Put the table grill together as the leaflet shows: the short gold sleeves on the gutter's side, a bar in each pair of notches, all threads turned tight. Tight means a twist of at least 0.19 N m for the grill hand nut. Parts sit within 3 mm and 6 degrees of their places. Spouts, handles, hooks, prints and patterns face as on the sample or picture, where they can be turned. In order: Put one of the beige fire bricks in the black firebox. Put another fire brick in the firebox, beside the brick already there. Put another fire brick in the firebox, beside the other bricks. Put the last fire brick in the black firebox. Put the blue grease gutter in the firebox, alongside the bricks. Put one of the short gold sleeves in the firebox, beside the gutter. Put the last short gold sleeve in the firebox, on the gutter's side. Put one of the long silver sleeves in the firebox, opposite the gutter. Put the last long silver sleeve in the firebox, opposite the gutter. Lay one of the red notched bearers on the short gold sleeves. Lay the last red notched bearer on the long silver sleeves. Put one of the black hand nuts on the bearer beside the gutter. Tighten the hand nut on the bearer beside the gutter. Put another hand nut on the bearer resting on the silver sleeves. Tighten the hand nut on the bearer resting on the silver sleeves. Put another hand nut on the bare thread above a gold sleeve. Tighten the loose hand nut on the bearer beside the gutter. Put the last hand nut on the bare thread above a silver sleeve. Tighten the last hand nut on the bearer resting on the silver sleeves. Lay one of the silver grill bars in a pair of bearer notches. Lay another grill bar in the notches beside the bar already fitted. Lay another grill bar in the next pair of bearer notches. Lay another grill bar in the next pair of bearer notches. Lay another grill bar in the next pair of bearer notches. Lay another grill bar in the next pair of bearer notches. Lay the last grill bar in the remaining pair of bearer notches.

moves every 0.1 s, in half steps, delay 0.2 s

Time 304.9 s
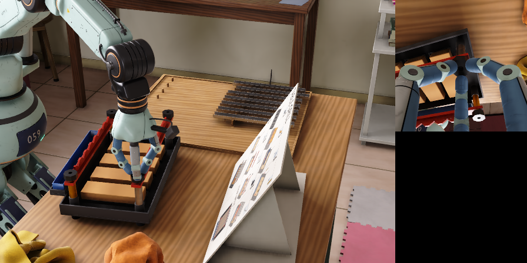C529 R466667507500600500412500452015t500485645i515507646m486509645e413587573

R502504501500600500500
R502504501500564500500
hold
hold
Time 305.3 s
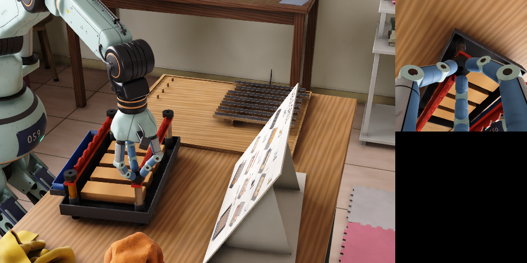C529 R466667507500600500404500527015t500485645i515506646m487509645e413587573

Ri478492487
Ri479492487m518488488
R500500500t500508495i484495491m512491492
R500496500500494500500t500499499i495501497m502497498
R500494500500462500500t500493501i502505500m495501501
R502494501500426500500t500492502i504506501m493502501
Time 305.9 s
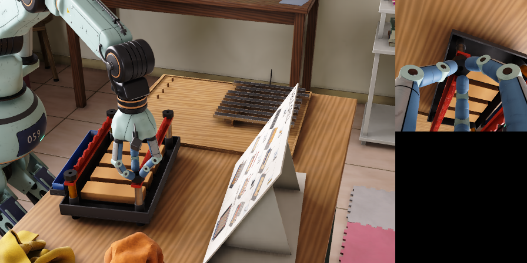C529 R466667507500600500407500536016t500485645i516505646m487510645e413587573

R502498501500408500500t500494502
R501500498501402498500t500498501m497501501
R498500499501402498500
R498502499500404500500
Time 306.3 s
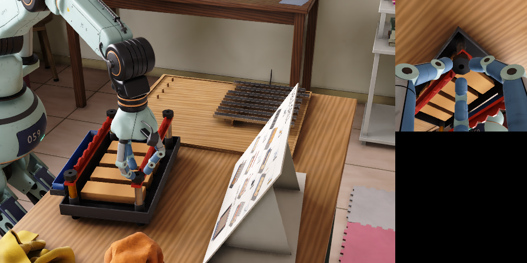C529 R466666507500600500400500491027t500478646i518511646m481511646e413587573

R500500500500404500500
R502500501500404500500
R500500500500404500500
R500500500500404500500
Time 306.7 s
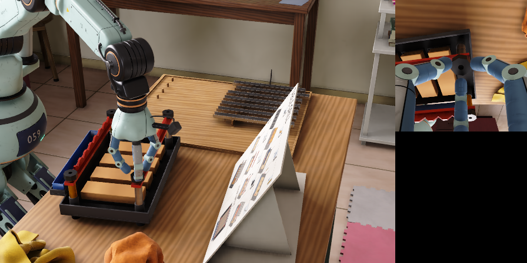C529 R466666507500600500432500427029t500478646i519511646m481511647e412587573

R500500500500404500500
R500500500500404500500
R500500500500404500500
R500500500500412500500
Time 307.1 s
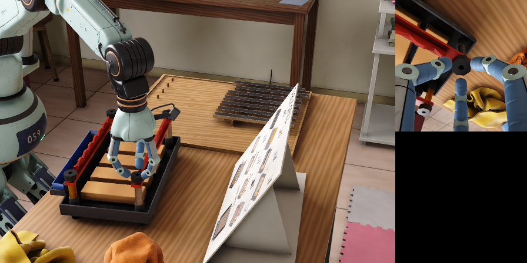C529 R466666507500600500497500400028t500478646i519511646m481511647e412587573

R500500500500444500500
hold
hold
R500500500500500500500
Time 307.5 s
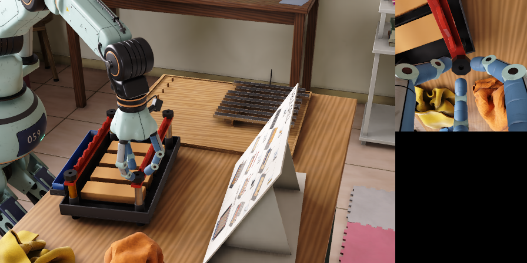C529 R466666507500600500554500416028t500478646i519511646m481511647e412586573

hold
R500502500t500505500i496498500m504498500
R500506500
R500508500500508500500t500505500i496498500m504498500
R500506500500544500500t500502499i498498499m503498499
R500504500500582500500t500505498i494496497m507496497
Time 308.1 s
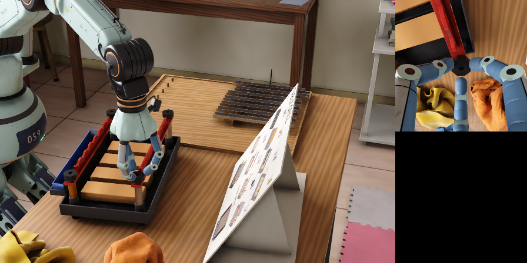C529 R466667507500600500555500417022t500481647i517510646m483510647e412587573

R500504500500600500500
R500504500502606501500t500505498i493497497m507495496
R502504501500606500500t500504498i493497497m506494496
R502506501500598500500t500505498i491497496m507493496
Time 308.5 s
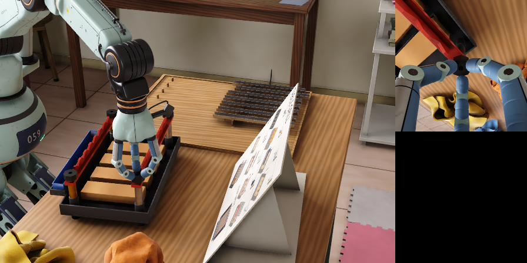C529 R466667507500600499508499400016t500485645i515507645m487510646e412587573

R500504500500562500500t500506498i489498496m508492496
R499504502500524500500t500506498i488498495m509490495
Rt500507497i487497495m509489494
Rt500508496i486496494m510488493
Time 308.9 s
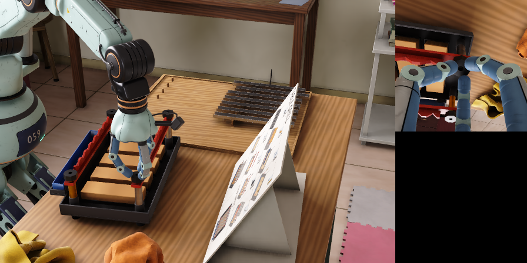C529 R466667507500600500446500416016t500486645i516505645m488512646e413587573

Ri486496493m511490493
R502500501t500504497i490498495m506492495
R500496500t500496500i499503499m498498499
Rt500490502i505507501m491501501
Rt500489502i507507502m490502501
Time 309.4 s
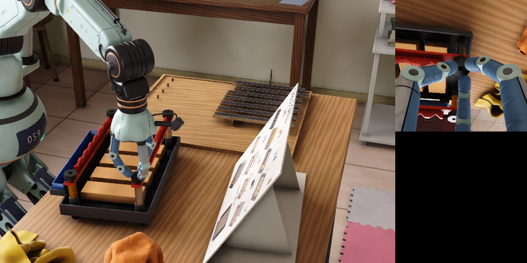C529 R466667507500600499444499417016t500486645i516506645m489512646e412587573

Rt500493501m491501501
R500502500m496500500
R500512500i501500500
R500522500
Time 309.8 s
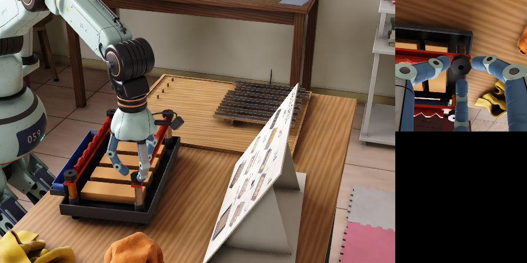C529 R466666507500600499444500417033t500475647i521513647m479513646e412587573

R500518500
hold
hold
hold
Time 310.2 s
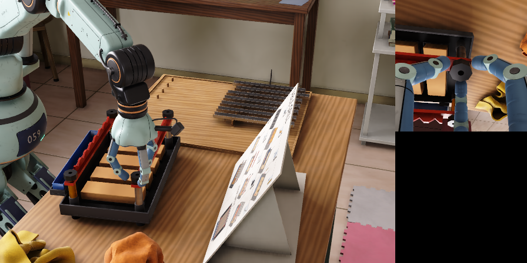C529 R466670507500600500444500417034t500475646i522512647m478513646e413588573

Rt500512500i489494500m510494500
hold
Rt500511500i490494500m510494500
R500502500t500511493i485491490m514492491
Rt500523485i471483477m528483478
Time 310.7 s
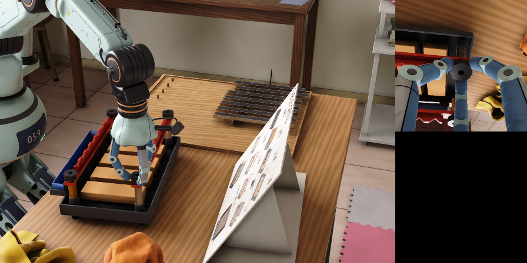C529 R466669507500600499444500417025t500480648i518510649m482511648e413587573

Rt500529480i464479468m534480470
R500500500500512500500t500530480i464479469m535479470
R500500500500530500500t500531480i464478469
R500500500500542500500m533477471
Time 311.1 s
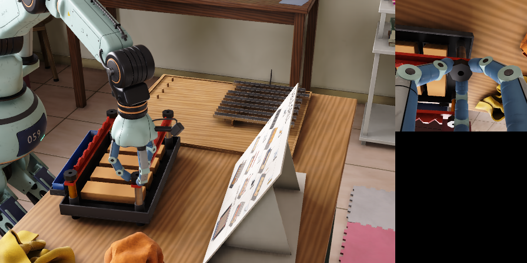C529 R466670507500600500444500417022t500481646i516510647m484510646e413588573

R500500500500548500500t500530481
R500502500500548500500
R501502498500548500500
R501502498500548500500i462481469m530475472
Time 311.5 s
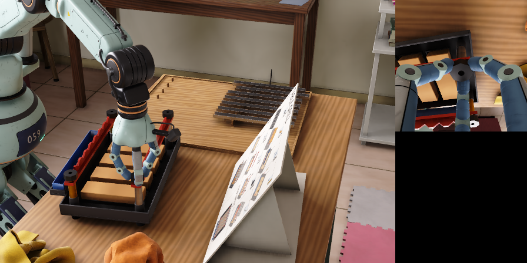C529 R466670507500600500421500439022t500481646i518508647m486512646e413588573

R501502498500548500500
R501502498500548500500i460483468m529473472
R501502496500548500500
R499502494500548500500i458485467m528476474
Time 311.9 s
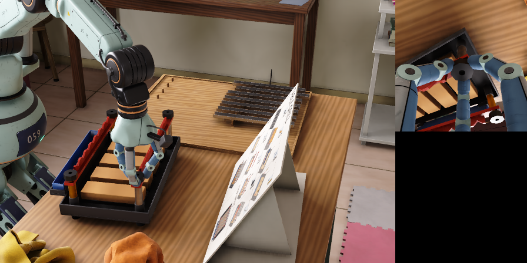C529 R466670508500600500405500469022t500481646i520506647m487512645e413587573

R499502494500550500500
R499502494500550500500
R499502494500550500500i457486468
R498502493500540500500
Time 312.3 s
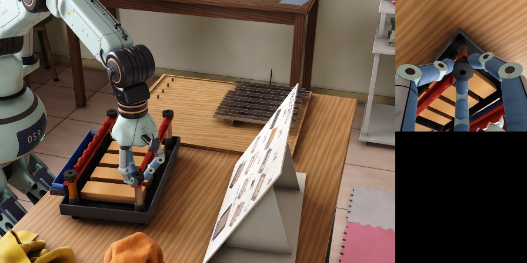C529 R466670508500600500400500503021t500482646i521506647m487509645e413587573

Ri455488467m527476475
hold
R497502495500504500500t501529481i455489467m526473474
Rt501529482i457490468m529472473
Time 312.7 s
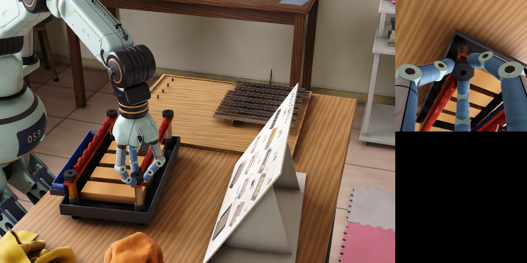C529 R466670508500600500403500524022t500482645i521505646m487511645e413588573

hold
Rt501529482i458491469m531472472
R497502500500508500500
R497502500500522500500t501529482i458492469m530472472
R499502502500524500500t501529482i457493469m530471472
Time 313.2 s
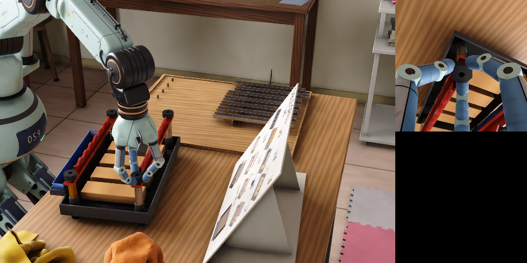C529 R466670507500600500403500525021t500482645i518504645m484511645e413588573

Rt501529482i457494469
Rt501528482i457495469m529469472
Rt501528482i456496469
Rt501528482m528468471
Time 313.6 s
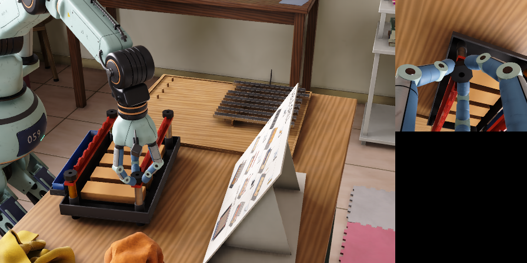C529 R466670507501600500407501537021t500483645i518503645m485513645e413588573

Rt501528482i456497469
Rt502528482m528467471
R497500503t501515493i473494485m517481488
Rt500499500i500499500m501500500
Rt500498500i502501500m499501500
R499500502t500497500i503504500m497502500
Rt500496500i504506500m494502500
